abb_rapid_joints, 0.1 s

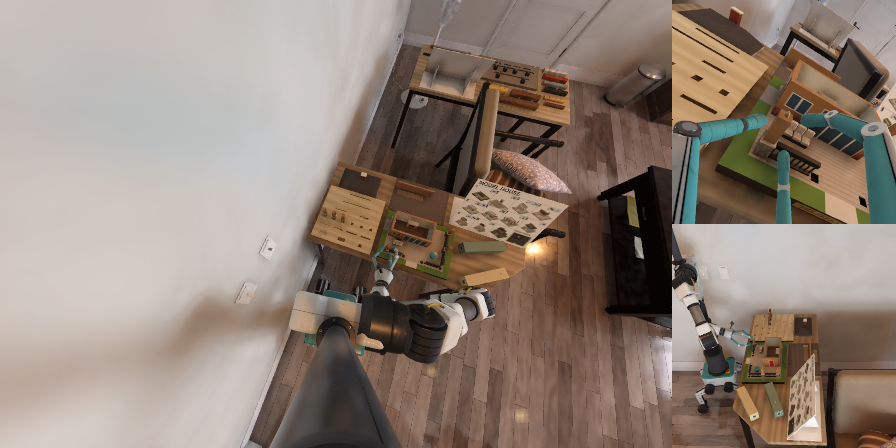R joints 32 49 -122 114 -50 -97 -142, 368 -202 84, 91 -13 -39, -14 -99 0, 47, tips 0 -30 199, 25 15 199, -27 15 200. Torso joints 510. Base. Camera 28 2 1213, 35 8 -93, 20 -98 0
MoveAbsJ [32.2,49.3,-121.5,114.3,-49.9,-96.6,-141.7], vmax, fine, tool0;
g_MoveTo 47.3;
Set_thumb [0.0,-29.6,199.4];
Set_index [25.3,14.6,199.0];
Set_middle [-27.4,15.2,200.1];
Set_torso [509.7];
Set_base [0.0,0.0,0.0];

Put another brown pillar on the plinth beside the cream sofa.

MoveAbsJ [30.5,47.9,-119.1,116.4,-50.2,-98.3,-145.4], vmax, fine, tool0;
g_MoveTo 45.3;
Set_thumb [0.0,-28.6,199.4];
Set_index [24.3,14.1,199.1];
Set_middle [-25.9,15.0,200.0];
Set_base [0.0,-0.1,0.0];
